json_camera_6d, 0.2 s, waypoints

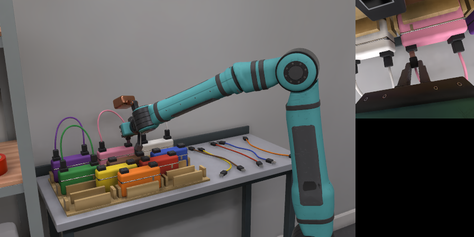R -200 64 1640, -39 28 88, -89 15 -44, 19. Base. Camera 645, -3 -96 -27
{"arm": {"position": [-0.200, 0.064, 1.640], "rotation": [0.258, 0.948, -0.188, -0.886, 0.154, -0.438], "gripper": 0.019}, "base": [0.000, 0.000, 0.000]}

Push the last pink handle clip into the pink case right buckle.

{"arm": {"position": [-0.200, 0.075, 1.643], "rotation": [0.256, 0.949, -0.187, -0.885, 0.152, -0.440], "gripper": 0.000}, "base": [0.000, 0.000, 0.000]}
